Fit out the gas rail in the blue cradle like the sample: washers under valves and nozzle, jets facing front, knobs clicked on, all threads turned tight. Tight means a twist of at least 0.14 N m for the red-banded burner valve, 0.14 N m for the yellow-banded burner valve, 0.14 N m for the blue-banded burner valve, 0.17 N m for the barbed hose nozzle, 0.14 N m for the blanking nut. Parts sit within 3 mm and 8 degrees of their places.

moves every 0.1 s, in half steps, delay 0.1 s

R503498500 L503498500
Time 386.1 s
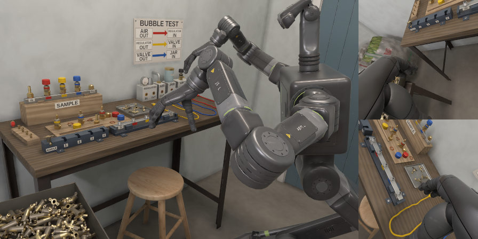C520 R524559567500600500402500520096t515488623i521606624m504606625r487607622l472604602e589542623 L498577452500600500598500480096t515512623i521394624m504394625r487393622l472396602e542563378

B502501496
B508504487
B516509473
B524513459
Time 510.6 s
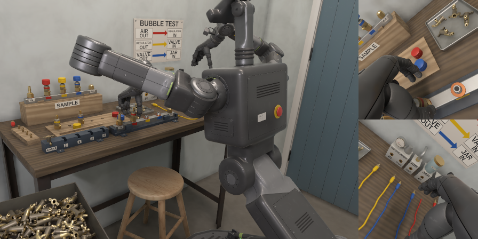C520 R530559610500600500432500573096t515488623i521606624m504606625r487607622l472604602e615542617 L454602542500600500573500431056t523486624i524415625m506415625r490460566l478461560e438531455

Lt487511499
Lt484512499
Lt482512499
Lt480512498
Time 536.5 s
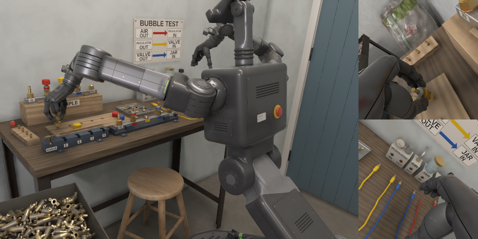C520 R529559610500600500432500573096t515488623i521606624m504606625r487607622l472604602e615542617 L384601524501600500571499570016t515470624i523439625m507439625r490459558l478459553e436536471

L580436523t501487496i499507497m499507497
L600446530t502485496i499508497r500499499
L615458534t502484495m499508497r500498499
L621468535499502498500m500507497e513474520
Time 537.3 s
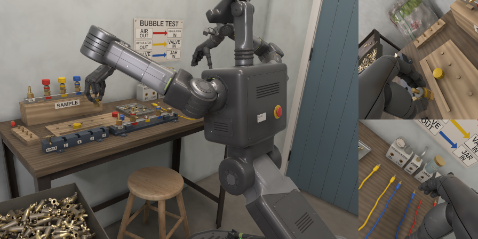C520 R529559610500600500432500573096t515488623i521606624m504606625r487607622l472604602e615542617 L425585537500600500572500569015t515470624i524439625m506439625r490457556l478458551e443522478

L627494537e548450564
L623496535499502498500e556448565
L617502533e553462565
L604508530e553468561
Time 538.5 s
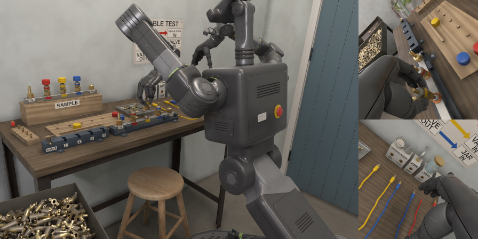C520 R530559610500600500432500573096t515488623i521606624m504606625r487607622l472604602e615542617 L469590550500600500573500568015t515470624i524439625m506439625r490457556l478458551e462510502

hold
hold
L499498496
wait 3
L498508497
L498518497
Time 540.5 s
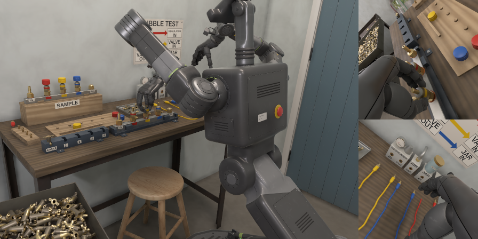C520 R530559610500600500432500573096t515488623i521606624m504606625r487607622l472604602e615542617 L468598550500600500572500569015t515470624i524439625m506439625r490457556l478458551e460514505

L499502498502508499500
L500502497502522499500
L500502497503540500500
L499502498501558502500
L499500498500584500500e486486461
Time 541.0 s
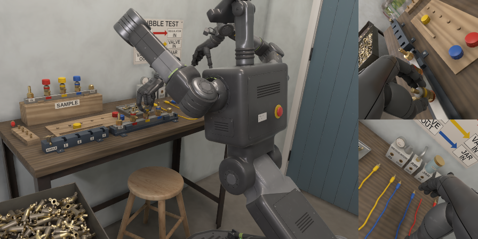C520 R530559610500600500432500573096t515488623i521606624m504606625r487607622l472604602e615542617 L468598550500600501584500554015t515470624i524439625m506439625r490457556l478458551e459513502

L499500498500606500500
L499500498500618500500e464492422
L500500497502620499500
L500500497502620499500e450516393
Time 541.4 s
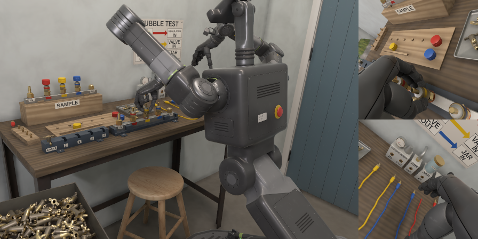C520 R530559610500600500432500573096t515488623i521606624m504606625r487607622l472604602e614542618 L468598550500600500599500484015t515470624i524440625m506439625r490457556l478458551e452511487

L500500497503612500500t501488497i499506498m500505498
L500498497501574502500t500496499i500502499m500502499e464530425
Lt500501500i500499500m500499500
L500500500500506500500t499501500i500499500m500498500
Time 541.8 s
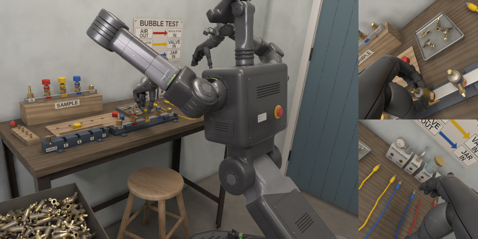C520 R529559610500600500432500573096t515488623i521606624m504606625r487607622l472604602e615542617 L468598550500600500570500428016t516470624i524439625m507439625r490457556l478458551e445516472

Lt499501500i500498500m500498500
L500498497t500502500i500497500m500497500
Lt500505500i500493500m500493500r500501501l500501501
Lt500512500i500488500m500488500r500501502l500500503
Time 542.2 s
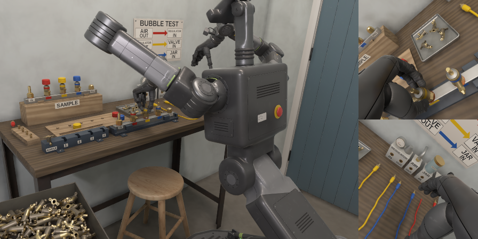C520 R530559610500600500432500573096t515488623i521606624m504606625r487607622l472604602e615542617 L468598550500600500569500428022t515473624i524436625m507436625r490457556l478458551e445516472

Lt500509500i500489500m500489500r500502506l500501504
Lr500501504l501503504
Lr500503504l501502505
Lr500502503
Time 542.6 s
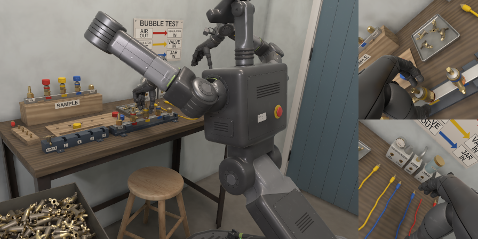C520 R530559610500600500432500573096t515488623i521606624m504606625r487607622l472604602e615542617 L468598550500600500569500428043t515482624i524424625m507424625r490459561l478461556e445516472

L500500500t500502500i500498500m500498500r500501503
L498510501t500507500i500492500m500492500l500500502
L492518503t500509500i500491500m500491500r500500502
L482514496r500500502e483528490
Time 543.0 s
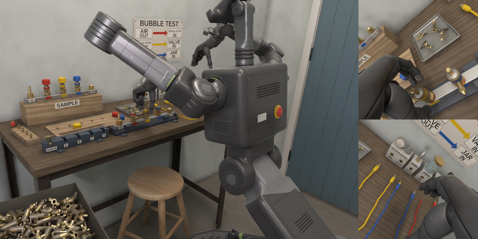C520 R530559610500600500432500573096t515488623i521606624m504606625r487607622l472604602e615542617 L468600550500600500569500428052t515486624i524420625m507420625r491461564l478461559e445517473

L470504493e477536472
L455500496r500499501e479536468
L447498509e488522481
L453498530e496510505
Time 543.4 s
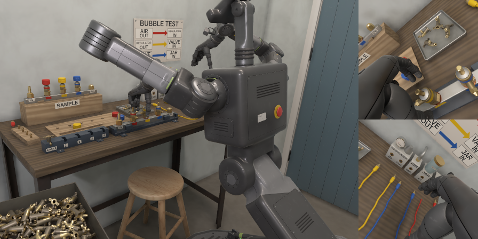C520 R529559610500600500432500573096t515488623i521606624m504606625r487607622l472604602e615542617 L461601550500600500569500428062t515492624i524415625m507415625r491460566l478461560e441524468

L467498547e501502529
L493498555t500498500
L519496553
L542498536
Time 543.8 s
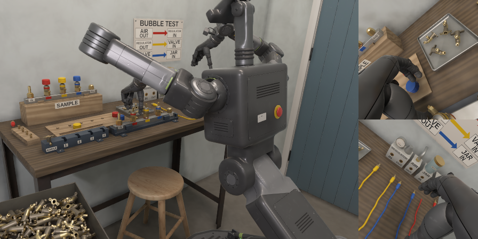C520 R529559610500600500432500573096t515488623i521606624m504606625r487607622l472604602e615542617 L456601560500600500569500428063t514493624i524415625m507415625r491460566l478461560e442524476

L554498512t502498500
L554498485e512486519
L545498467
L523500450t502501501
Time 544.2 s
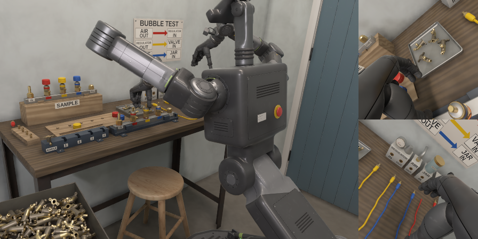C520 R530559610500600500432500573096t515488623i521606624m504606625r487607622l472604602e615542617 L466601561500600500569500428059t514490624i524415625m507415625r491460566l478461560e444521480

L503500443t502502501
L477500450
L458500464t499502500
L448500487t498502500e491512462
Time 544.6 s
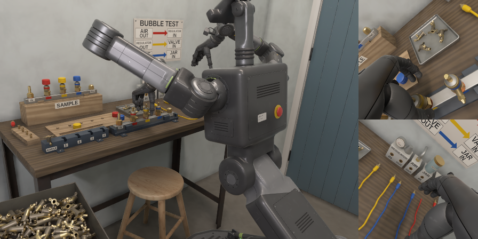C520 R530559610500600500432500573096t515488623i521606624m504606625r487607622l472604602e615542617 L465602552500600501569500428061t518491625i524415625m507415625r491460566l478461560e441523470

L447498509e496506481
L461498534t497500499e500502513
L477498550e503502538
L504496552t498498499e509494553
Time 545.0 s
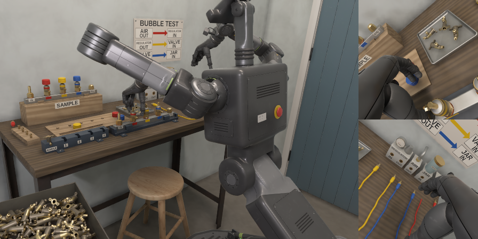C520 R529559610500600500432500573096t515488623i521606624m504606625r487607622l472604602e615542617 L456602555501600500569500428064t515494624i524415625m507415625r491460566l478461560e441524471

L527498547t499497500
L548496527
L556498505t502498501
L552498479
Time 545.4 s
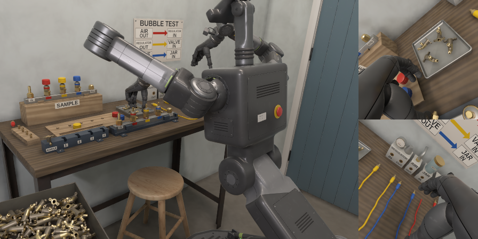C520 R529559610500600500432500573096t515488623i521606624m504606625r487607622l472604602e615542617 L461602563500600500569500428060t512491624i524415625m507415625r491460566l478461560e443522481

L540500460t503501500
L517500445t503502500e496494468
L494500445t502503500
L468498454
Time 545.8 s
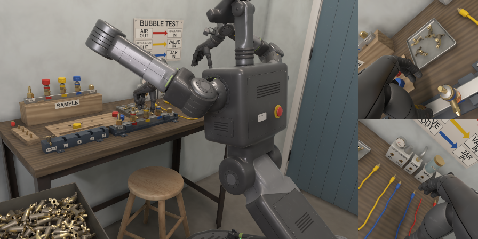C520 R530559610500600500432500573096t515488623i521606624m504606625r487607622l472604602e615542617 L468602555500600501569500428059t516489624i524415625m507415625r491460566l478461560e443521475

L453500470t499503500
L446500495
L450498520t497501500e497504492
L465498541
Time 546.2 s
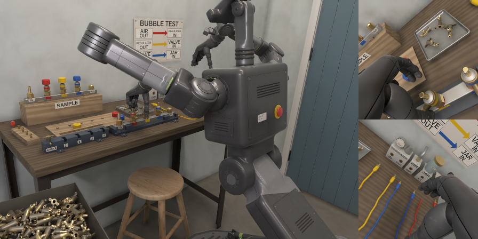C520 R529559610500600500432500573096t515488623i521606624m504606625r487607622l472604602e615542617 L459602551500600500569500428064t517494625i524415625m507415625r491460566l478461560e441524468

L485498551
L514498552t499497500
L534496542
L550496520t501497500
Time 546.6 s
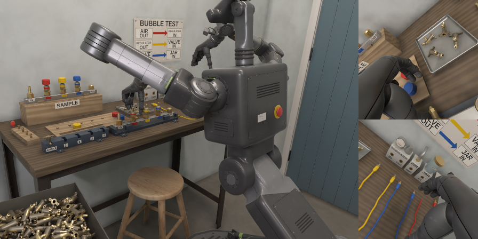C520 R529559610500600500432500573096t515488623i521606624m504606625r487607622l472604602e615542617 L457602561500600500569500428063t513493624i524415625m507415625r491460566l478461560e442523478

L556498495t502498500e514486529
L549498471t503499500
L534500455
L508500447t502502500
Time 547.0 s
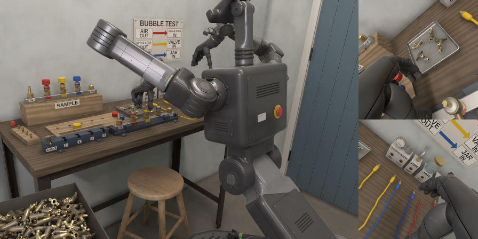C520 R530559610500600500432500573096t515488623i521606624m504606625r487607622l472604602e615542617 L467602560500600500569500428059t514489624i524415625m507415625r491460566l478461560e444521480

L485500446t501503500
L463500457t500503500
L450500477t499503500e489510451
L448498504t498502500
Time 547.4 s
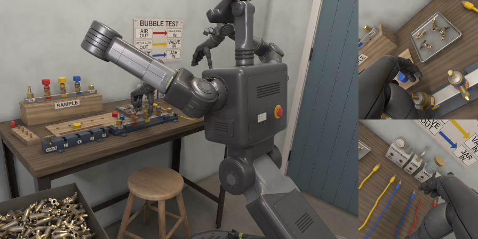C520 R530559610500600500432500573096t515488623i521606624m504606625r487607622l472604602e615542617 L463602551500600501569500428062t517492624i524415625m507415625r491460566l478461560e441523469

L453498527e492516499
L471498544t497499500e492526526
L492498553
L521498549t499497500
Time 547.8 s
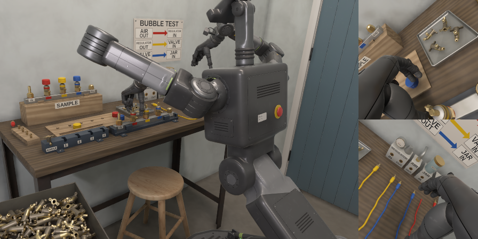C520 R529559610500600500432500573096t515488623i521606624m504606625r487607622l472604602e615542617 L455602557500600500569500428064t514495624i524415625m507415625r491460566l478461560e440527473

L543498535t501497500
L554496509t502497500
L554498485
L539498466t503500500e505488496
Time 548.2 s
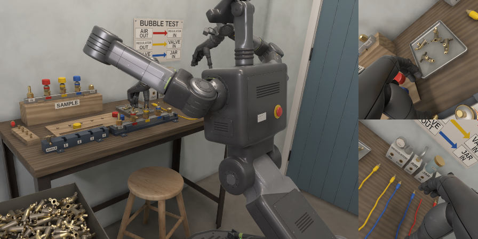C520 R530559610500600500432500573096t515488623i521606624m504606625r487607622l472604602e615542617 L463602562500600500569500428060t513490624i524415625m507415625r491460566l478461560e442526480

L525500454
L509500458
L499500468t500503500
L490500477
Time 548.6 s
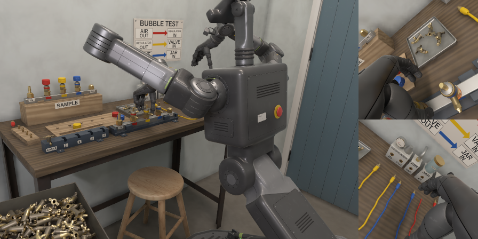C520 R530559610500600500432500573096t515488623i521606624m504606625r487607622l472604602e615542617 L468602555500600501569500428057t519487624i524415625m507415625r491460566l478461560e441525476

L489500478t495507500
L488500481t492509500
L488500481t489510499
Lt486511499
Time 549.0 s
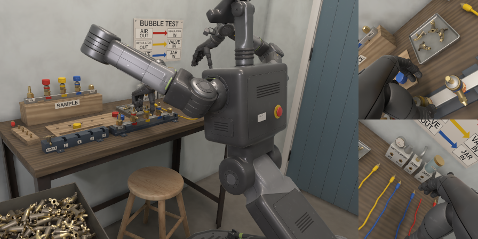C520 R530559610500600500432500573096t515488623i521606624m504606625r487607622l472604602e615542617 L466602553501600501570500428056t524486624i524415625m507415625r491460566l478461560e441525473

Lt484511499
L496500491t482512499
Lt480513498
L498500491t478513498
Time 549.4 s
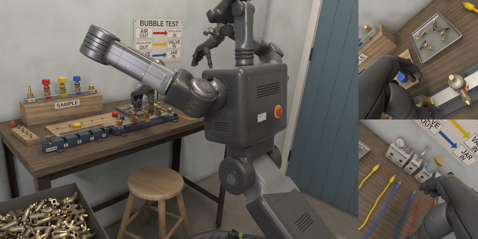C520 R530559610500600500432500573096t515488623i521606624m504606625r487607622l472604602e615542617 L466602553500600501570500429058t524488624i524415625m507415625r491460566l478461560e441525473

L508500497t477513497
L520496503t476513497
L516480501498502501500t477514496
L506460495498500501500e512474496
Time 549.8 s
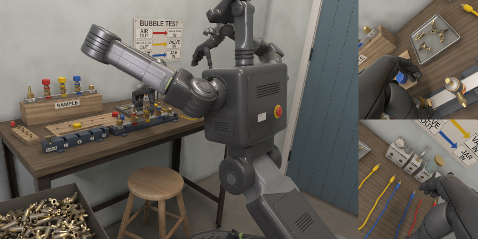C520 R529559610500600500432500573096t515488623i521606624m504606625r487607622l472604602e614542618 L468602554500600501570500429059t513489624i524415625m507415625r491460566l478461560e442524476

L494440495500492500500t486511496e515464484
L485430504500486500500t506502501i500504500m500503500
L459444515500472500500t515490503i500506500m500508500
L435464526499460498500t515487503m500510500
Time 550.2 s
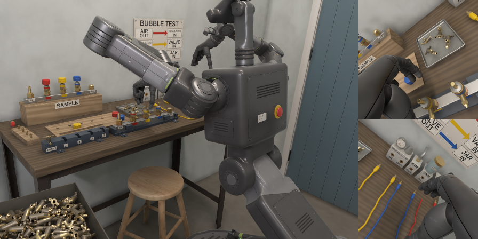C520 R529559610500600500431500573096t515488623i521606624m504606625r487607622l472604602e614542617 L466590554500600501575501434070t502502622i524417625m507416625r491460566l478461560e445518473

L414486532499450498500t509487501i500505500m500505500
L407494532500446500500t504488500i500505500m500504500e509500543
L405498533501444502500t502498500i500501500m500501500
L408500534501446502500t501494500i499504500m500505499r499500499l501500499
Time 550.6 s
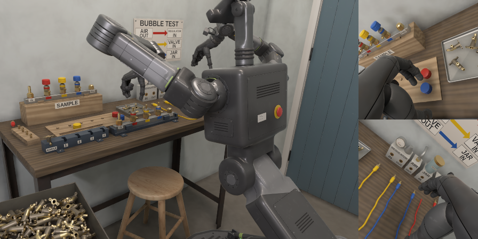C520 R529559610500600500432500573096t515488623i521606624m504606625r487607622l472604602e615542617 L449587561501600500594499465047t514486624i524424625m507424625r491460566l478461560e446518481

L419520528500450500500t500497500i500502500m500501500r499500500l501500500
L434542522500458503500t500495500
L458560514500470503500t500496500i500502500m500501500e500534547
L479566506501480502500t501490499i499505499m500504499r500499498l500500498e499534538
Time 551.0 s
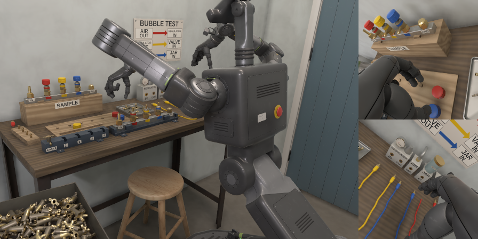C520 R529559610500600500432500573096t515488623i521606624m504606625r487607622l472604602e615542617 L433593567500600500600500497041t515482624i524426625m507426625r490460566l479461560e446524491

L494558499501488502500t500500501i500499500m500499500r501500500l500499500e498526524
L499544498501494502500l500500501e499520518
L502522499r500500501l500500501
L500508497500498500500t500502500
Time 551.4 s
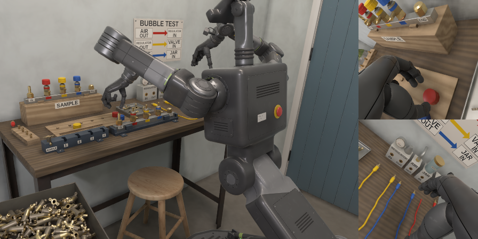C520 R530559610500600500432500573096t515488623i521606624m504606625r487607622l472604602e615542617 L431604568500600500600500505039t515480625i524426625m507426625r491460566l479461560e446528495

hold
hold
L502510499
L502520499
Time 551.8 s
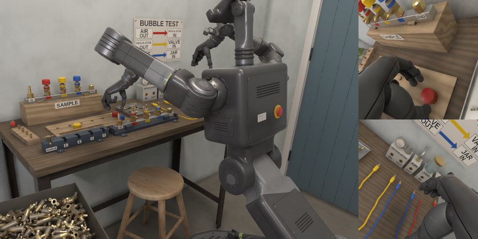C520 R530559610500600500432500573096t515488623i521606624m504606625r487607622l472604602e615542617 L431605568500600500600500506041t515481625i524425625m507425625r490460566l479461560e446529495

L500528497
L500524497
L500520497
L500512497
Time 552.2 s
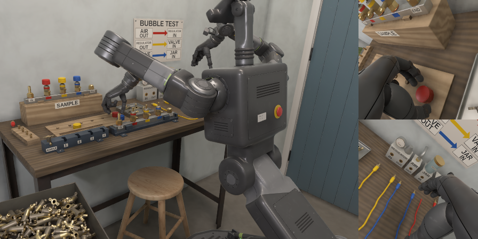C520 R529559610500600500432500573096t515488623i521606624m504606625r487607622l472604602e615542617 L432610568500600500600500506041t515481624i524425625m507425625r490460566l479461560e445532497

hold
hold
hold
Lt500494500i500504501m500504501
hold
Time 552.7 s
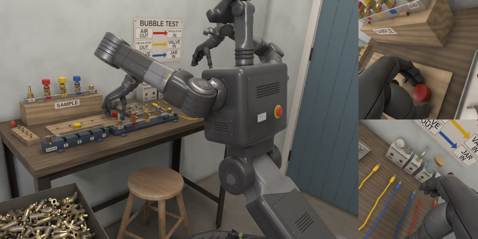C520 R530559610500600500432500573096t515488623i521606624m504606625r487607622l472604602e615542617 L432612568500600500600500506041t515481624i524425625m507426625r490460566l479461560e445532497

Li500505500m500505500
Lt500495500i500507500m500506500
Lt500496500i500507500m500506500
Lt500496500i500506500m500505500
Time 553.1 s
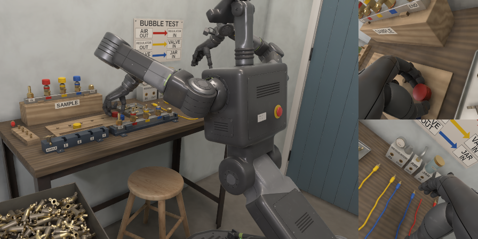C520 R530559610500600500432500573096t515488623i521606624m504606625r487607622l472604602e615542617 L432612568500600500600500506028t515475625i524432626m507432626r490460566l479461560e445532497

Lt500498499i500502499m500501499
Lt501492498i499504499m500503499r500500499l500500499
Lt501485496i499506498m499505498r500500497l501500497
Lt501483495i499508497m499507497
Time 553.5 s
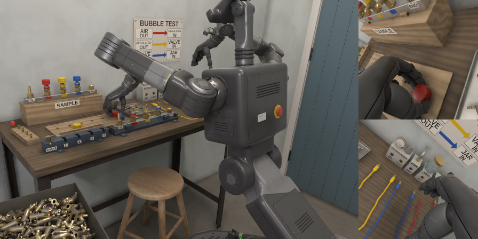C520 R530559610500600500432500573096t515488623i521606624m504606625r487607622l472604602e615542617 L432612568500600500600500506025t515474624i524434626m507434625r490460565l478461559e445532497

Li499508498r500500497
Lt502484496i499509498m500508497r500500497l501500498
Ll501500498
Lr500500497l500500498
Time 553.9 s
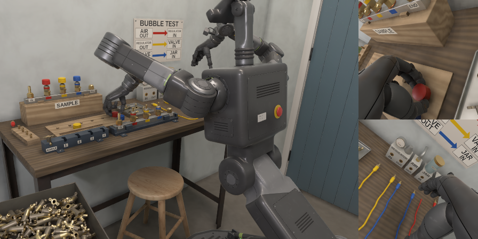C520 R530559610500600500432500573096t515488623i521606624m504606625r487607622l472604602e615542617 L432612568500600500600500506024t515473624i524434626m506434625r490460562l479461556e445532497

Lr500500497l500500498
L502488499
L500470497500502500500r500499497l500499498
L504444492
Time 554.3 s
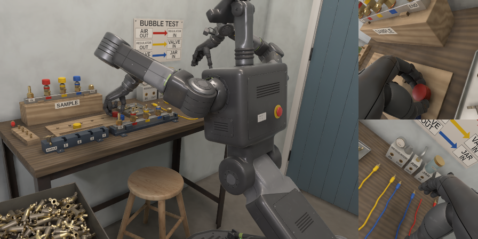C520 R529559610500600500432500573096t515488623i521606624m504606625r487607622l472604602e615542617 L432611568500600500600500506024t515473624i524435626m506434625r490460559l479461554e445531496

L512424483502504499500e505458469
L528414467502508499500r499499499l500499499e505450456
L544412445500510500500e506444441
L559426426499512498500e503450428
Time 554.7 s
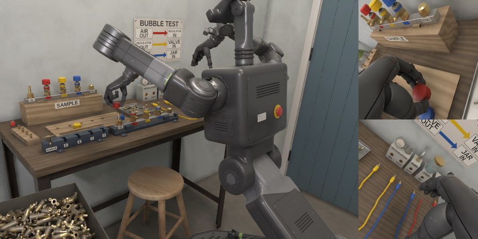C520 R530559610500600500432500573096t515488623i521606624m504606625r487607622l472604602e615542617 L435596563500600501600500501024t515473624i524435626m506434625r490459557l478459552e446521487

L569442411499514498500r500498499l500499499
L567464413500514500500
L561480422500512500500
L551490437499508498500
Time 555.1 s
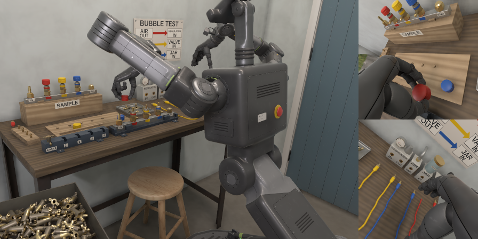C520 R530559610500600500432500573096t515488623i521606624m504606625r487607622l472604602e615542617 L449585547500600501600500492023t515473624i524435626m506434625r490457556l478458551e446515472

L541496452499506498500e505490469
L526498468497504500500
L512498483
hold
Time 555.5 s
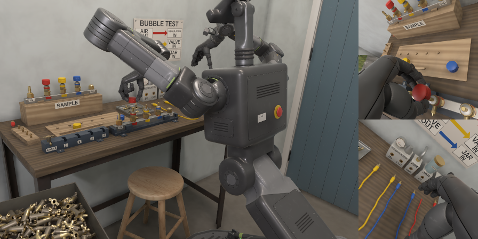C520 R530559610500600500432500573096t515488623i521606624m504606625r487607622l472604602e614542618 L456585538500600500599500488023t515473624i524435626m506434625r490457556l478458551e446514467

hold
hold
L502514499502500499500
L503530500
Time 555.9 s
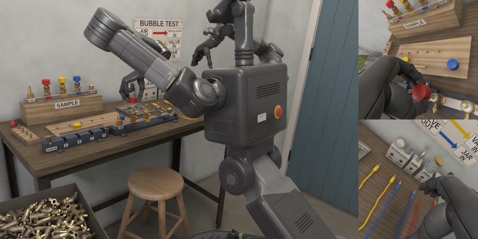C520 R529559610500600500432500573096t515488623i521606624m504606625r487607622l472604602e614542617 L456585538500600500599500488023t515473624i524435626m506434625r490457556l478458551e446514467

L502532499500500497500
L500522500
L500518497
L500516497
